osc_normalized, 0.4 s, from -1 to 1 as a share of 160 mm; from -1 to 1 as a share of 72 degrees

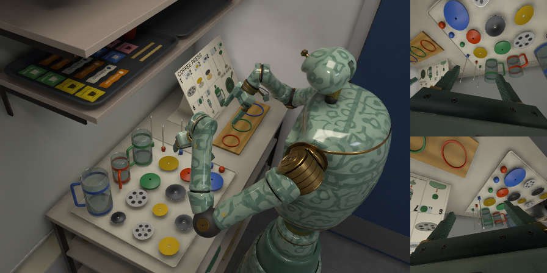R 415 -146 229, 39 32 -86, -65 76 0, 110. L 450 156 262, 41 -33 -85, 63 77 0, 82. Base. Camera 5 1010 1165, 30 -68 -66, -89 -46 6

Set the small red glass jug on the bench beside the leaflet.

[0.000, 0.000, 0.000, 0.000, 0.000, 0.000, -1.00, 0.514, 0.195, -0.195, -0.031, -0.043, 0.025, -0.49, 0.000, 0.000, 0.000]
